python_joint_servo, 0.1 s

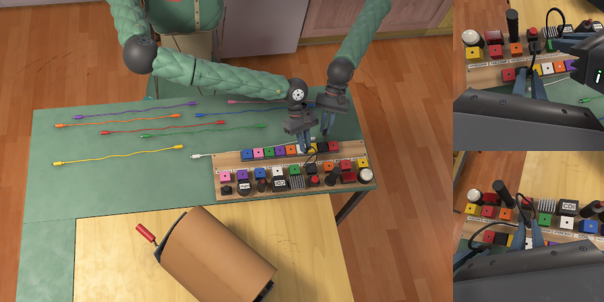R joints 106 -6 -105 79 68 -63 74, 840 376 124, 63 19 -75, 35 -94 5, 13. L joints 110 78 -108 115 78 -50 21, 776 460 123, 63 -21 -75, -35 -94 -3, 13. Torso joints 539. Base. Camera 1468 -4 1451, -43 7 -90, 11 99 2
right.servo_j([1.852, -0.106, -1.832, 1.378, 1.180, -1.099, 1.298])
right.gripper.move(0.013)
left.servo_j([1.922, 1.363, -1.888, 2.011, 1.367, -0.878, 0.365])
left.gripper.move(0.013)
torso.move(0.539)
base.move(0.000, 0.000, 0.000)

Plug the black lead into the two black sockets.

right.servo_j([1.820, -0.146, -1.849, 1.309, 1.112, -1.061, 1.357])
right.gripper.move(0.000)
left.servo_j([1.891, 1.367, -1.893, 1.999, 1.323, -0.805, 0.419])
left.gripper.move(0.000)
torso.move(0.538)
